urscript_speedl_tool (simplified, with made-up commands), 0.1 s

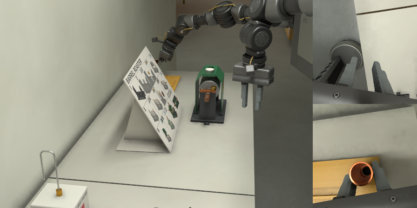R -20 703 2215, -50 87 3, 7 0 100, 29. L 273 506 1218, 0 100 0, -85 0 53, 31. Base. Camera 754, -1 38 93, 100 3 0

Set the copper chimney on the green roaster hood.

right: speedl(in_tool([0.043, -0.015, -0.102, 0.00, 0.00, 0.00]), a=5)
right: rq_move(200)
left: speedl(in_tool([0.000, 0.000, 0.000, 0.00, 0.00, 0.00]), a=5)
left: rq_move(183)
set_base([0.000, 0.000, 0.00])
